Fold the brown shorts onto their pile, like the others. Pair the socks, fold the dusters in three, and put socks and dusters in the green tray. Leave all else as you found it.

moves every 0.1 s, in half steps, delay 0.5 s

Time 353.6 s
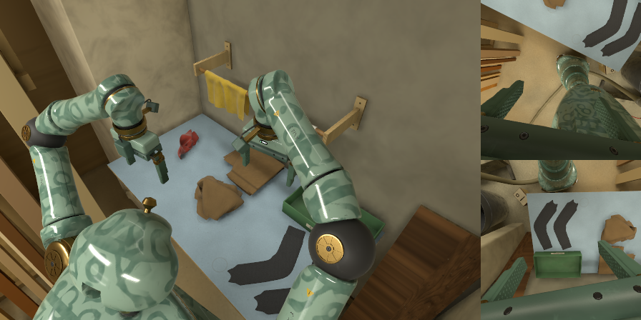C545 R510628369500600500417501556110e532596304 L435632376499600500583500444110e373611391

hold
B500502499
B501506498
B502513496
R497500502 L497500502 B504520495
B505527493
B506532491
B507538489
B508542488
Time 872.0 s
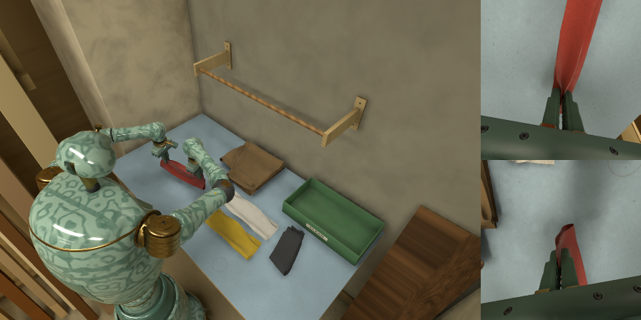C545 R441767493503600505445506416004e476716427 L395767522503600504446505416006e325708497

hold
hold
hold
hold
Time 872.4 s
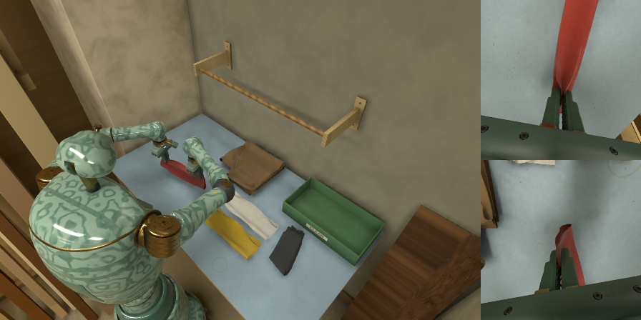C545 R441767493503600505446505416004e476716427 L395767522503600504446505416006e325707497

hold
R510482500502498499500 L510482497504498499500
R522462498505496496500 L521464494506496498500
R537446496509494495500 L532446489509494495500
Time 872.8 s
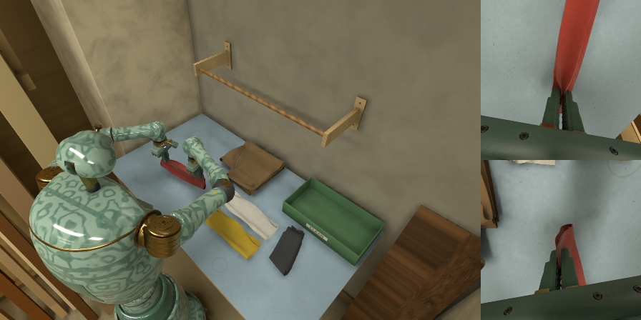C545 R441767493503600505446505416004e476716427 L395767522503600504446505416006e325707497

R547442495509494495500 L542442485511494494500
R556446496508492494500 L548446483511492494500
R559456497508492494500 L550454483508492494500
R564464497509488495500 L553464480508490494500
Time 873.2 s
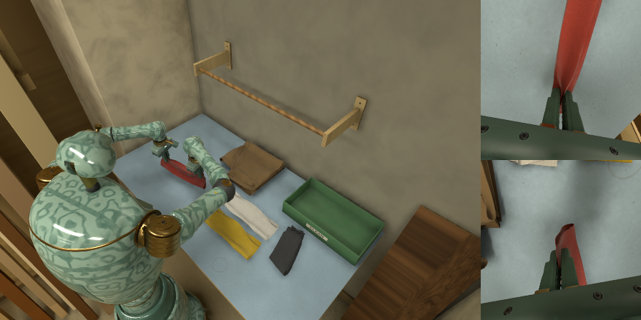C545 R442764493503600505446506416004e477715427 L397764522503600506447506416006e325707498

R568470499509486495500 L557470478509486495500
R573476498509486495500 L563476476509486495500
R573480498508486497500 L563480476508486497500
R563488499505488496500 L554486478508488497500
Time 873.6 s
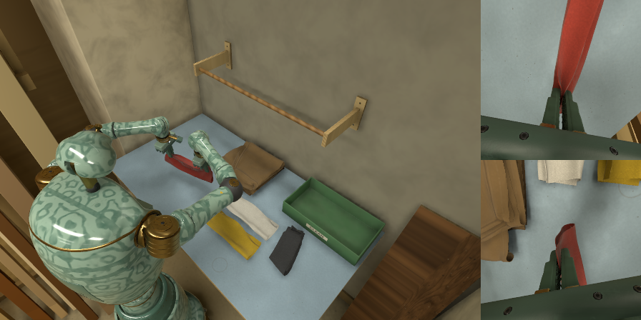C545 R453753492507599512451514414004e484709424 L406753519507599513452514414006e330701499

R548494500505492496500 L540492483506492498500
R526498500 L521498491
hold
hold
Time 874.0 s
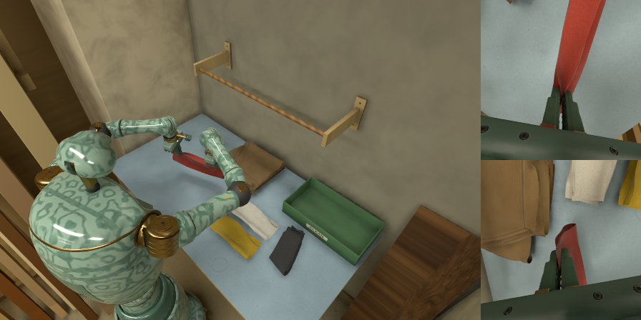C545 R468747492508598520461521411004e491708417 L418747515508598519460521411006e339697498

R497498500 L497498500
hold
L499498498500498500500
hold
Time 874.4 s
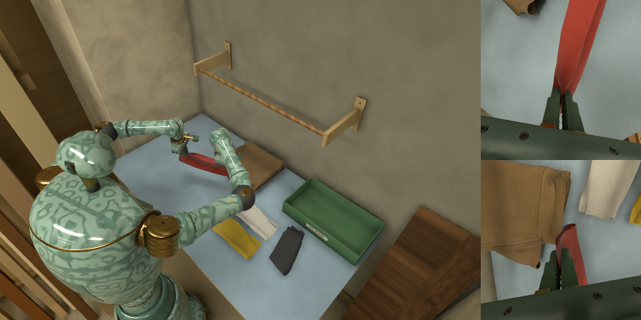C545 R476746493509597523465524409004e495708413 L425746512508597523465524409006e348695496

B501498498
B502491493
B504480486
B507469479
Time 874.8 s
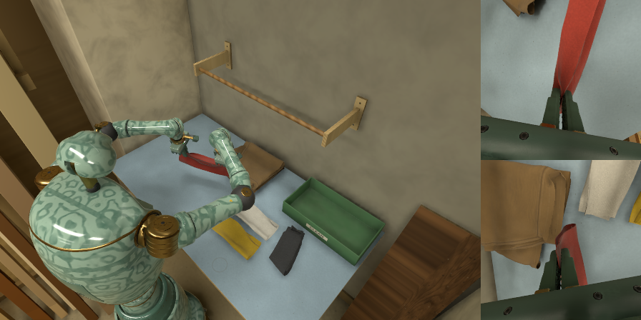C545 R476746493509597523465524409004e495708413 L425746512508597523465524409006e348695496

B509460472
B510452465
B511445460
B512439457
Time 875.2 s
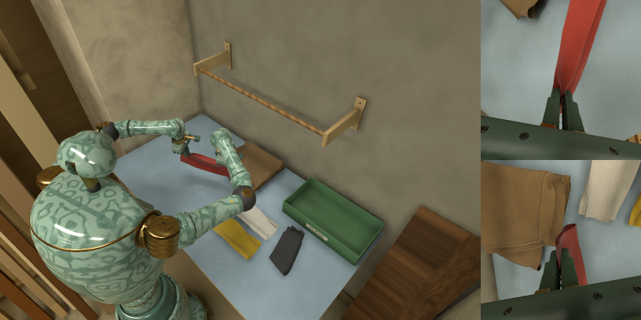C545 R479746491509597522464524410004e497708412 L429746511509597522465524410006e350695496

B513435454
B514433452
B514432452
B513435454
